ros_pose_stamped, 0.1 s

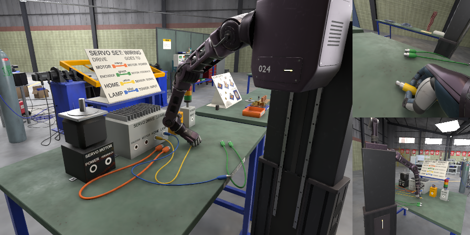R -56 -507 2, -43 -21 -88, -44 90 0, 6, tips 15 24 90, 16 48 91, 6 36 62, -8 33 55, -18 33 49. Base. Camera 641 298 471, -56 -78 -29, -81 58 -1
pose: {position: {x: -0.0563, y: -0.5073, z: 0.0019}, orientation: {x: 0.218, y: -0.944, z: 0.054, w: 0.243}}
gripper: {position: 0.0056}
thumb: {thumb_x: 0.0146, thumb_y: 0.0240, thumb_z: 0.0903}
index: {index_x: 0.0156, index_y: 0.0479, index_z: 0.0909}
middle: {middle_x: 0.0056, middle_y: 0.0364, middle_z: 0.0618}
ring: {ring_x: -0.0084, ring_y: 0.0334, ring_z: 0.0549}
little: {little_x: -0.0177, little_y: 0.0331, little_z: 0.0495}
base: {forward: 0.0000, left: 0.0000, turn_left: 0.000}

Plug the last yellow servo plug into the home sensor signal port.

pose: {position: {x: -0.0557, y: -0.5069, z: 0.0050}, orientation: {x: 0.218, y: -0.944, z: 0.054, w: 0.243}}
gripper: {position: 0.0000}
thumb: {thumb_x: 0.0160, thumb_y: 0.0349, thumb_z: 0.0859}
index: {index_x: 0.0176, index_y: 0.0396, index_z: 0.0860}
middle: {middle_x: 0.0056, middle_y: 0.0363, middle_z: 0.0591}
ring: {ring_x: -0.0084, ring_y: 0.0333, ring_z: 0.0519}
little: {little_x: -0.0172, little_y: 0.0331, little_z: 0.0483}
base: {forward: 0.0002, left: 0.0001, turn_left: 0.000}
